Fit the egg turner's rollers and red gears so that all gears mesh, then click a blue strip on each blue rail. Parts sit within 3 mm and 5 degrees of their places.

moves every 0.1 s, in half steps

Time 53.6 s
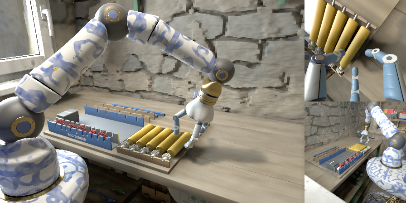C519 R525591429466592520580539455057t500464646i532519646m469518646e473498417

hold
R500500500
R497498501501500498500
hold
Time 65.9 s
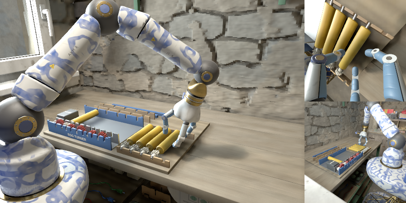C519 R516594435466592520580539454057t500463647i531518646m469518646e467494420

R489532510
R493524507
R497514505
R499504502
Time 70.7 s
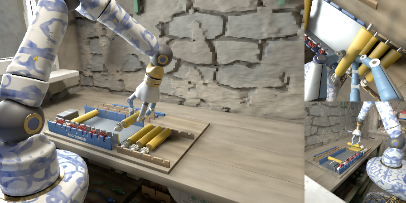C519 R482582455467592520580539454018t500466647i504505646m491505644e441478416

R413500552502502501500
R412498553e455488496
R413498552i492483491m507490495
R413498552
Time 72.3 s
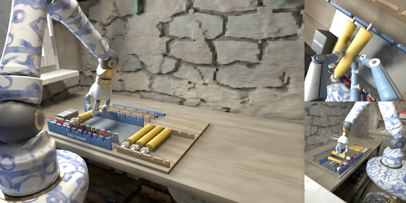C519 R437588482467592521579539454018t500465647i504504645m491504644e424476418

Ri494485493m504490496
hold
hold
R501510498500496500500
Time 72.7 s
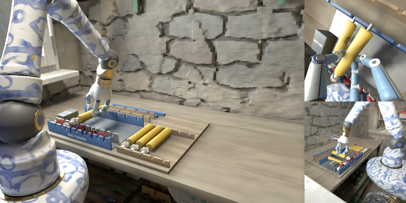C519 R437588482467592521579539454018t500465646i504505646m491504644e424476418

R502518497500492500500
R502522497
R501520498
R500518500
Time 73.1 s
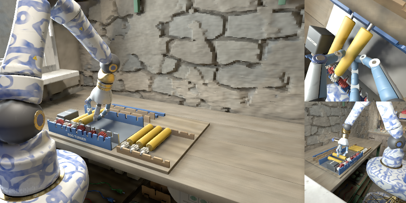C519 R437592481466592519581539456018t500465646i504505646m491504644e425478421

R500516500t500516495i493492495m504494497
R500512500t500505499i498496499m501497499
Rt500499500i501500500m499500500
R501500498t500498500m499500500
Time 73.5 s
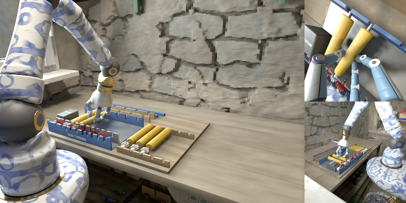C519 R437595481466592519581539456020t500464647i504506646m490505645e425479423

Rt500498500i502500500m498500500
Rt500498500i503500500m498501500
Rt500495500i508503500m493504500
Rt500490500i520509500m482510501
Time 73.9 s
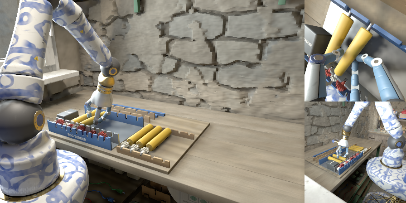C519 R438595481466592519581539456027t500461647i507507646m487507645e425479423

Rt500492500i523511500m482511502
Rt500497500i519510500
Rt500502500
R504492498t500504500i505502500m497502500
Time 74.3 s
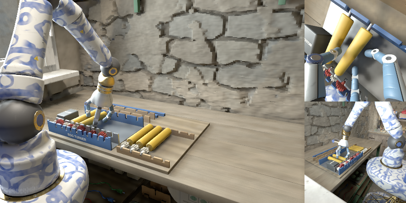C519 R438595481466592519581539456061t500455647i531518646m470517647e425479423

R511470493t500504500
R531458481t500504500
R557470465t500504500
R579488453t500504500
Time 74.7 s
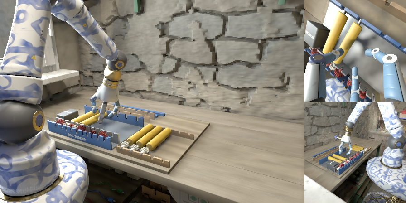C519 R447588476466592520581539457059t500460647i532518646m468518647e427476418

R590496448t500504500
R592500444
R589500445
R589500445497502501500e534514510
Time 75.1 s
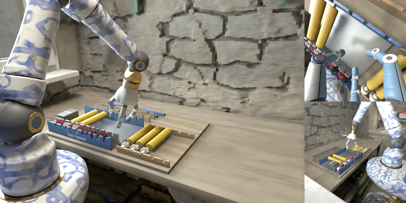C519 R467588464466592520581540456057t500463647i532518646m468518647e435477417

R591500446e537516512
R591500446e544518509
R589500445e548518506
R589500445500502500500e551522506
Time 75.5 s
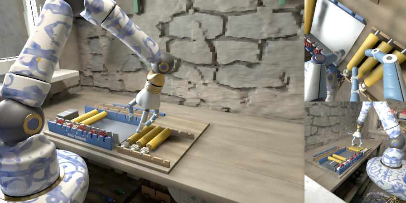C519 R487588451465592520580540456057t500463647i532518646m468518647e445481419

R591500446
R587502448
R576502454
R560506465
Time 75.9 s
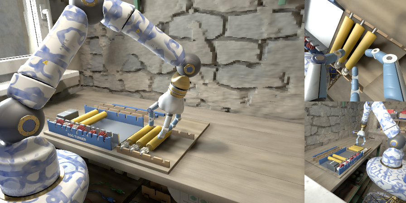C519 R504588442465592520580540455057t500463647i532518646m468518647e457487420

R532516480
R509520494
hold
hold
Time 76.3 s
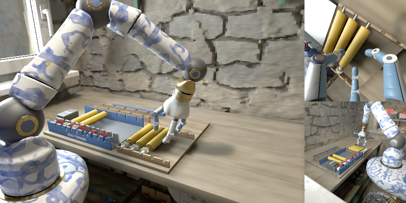C519 R508591439466592520580540455057t500463647i532518646m468518647e461490420

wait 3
R500500500
hold
hold
R497516505501502498500
R492532509
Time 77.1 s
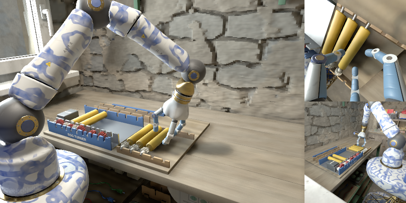C519 R507594440466592521580539455057t500463647i532518646m468518647e461490420

R489532510
R491524506
R495514504
hold
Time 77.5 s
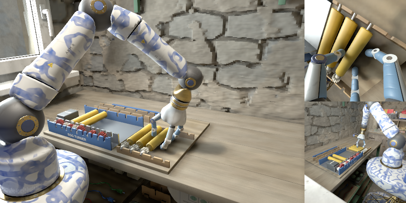C519 R506598441467592520580539454057t500463647i532518646m469518646e462492422

hold
Rt500503499i498499500m502499500
Rt500506499i496498500m504498500
Rt500505500m504498500
Rt500499500i496498500m504498500
Rt500498500i496498500m504498500
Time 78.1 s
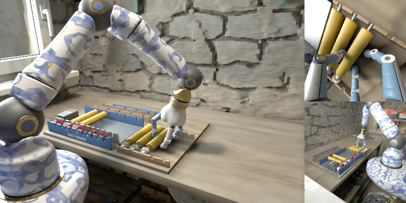C519 R506598441467592521580539455049t500466647i528516646m472515646e462492422

Rm504498500
Ri497498500m504498500
Ri497498500m504498500
Ri497498500m504498500
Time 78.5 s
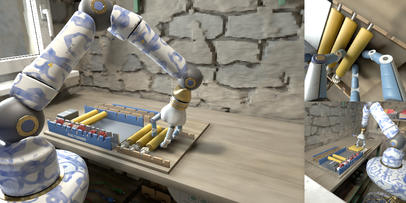C519 R506598441467592521580539454044t500465646i524514646m477513646e462492422

Ri497498500m504498500
Ri497498500m504498500
Ri496498500m504498500
Rm504498500
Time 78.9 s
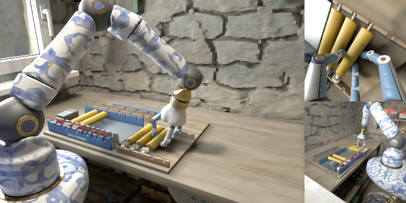C519 R506598441467592521580539454037t500465646i520512646m482511646e462492422

Ri496498500m504498500
Rm504498500
Ri496498500m504497500
Ri496498500m504497500
